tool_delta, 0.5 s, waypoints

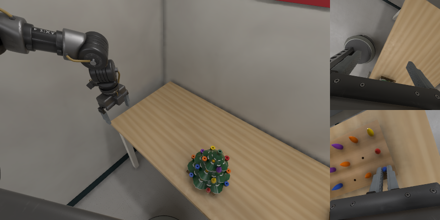R 606 778 -104, 21 94 -27, -78 0 -63, 11. L -206 476 421, 0 100 0, 52 0 85, 110. Base. Camera 814, 0 74 67, 100 0 0

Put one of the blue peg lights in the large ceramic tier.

R457531439501500497497 L500499500 B500500500
